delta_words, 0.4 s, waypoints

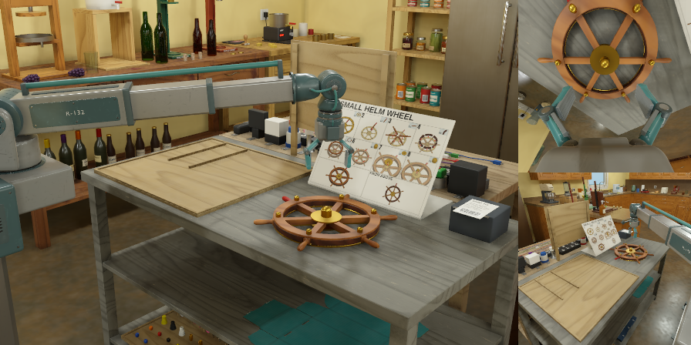R 186 534 1546, 0 100 0, 99 0 12, 96. Camera 703, 0 33 94, 100 0 0

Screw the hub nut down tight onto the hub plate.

R up 2 tipaway 0
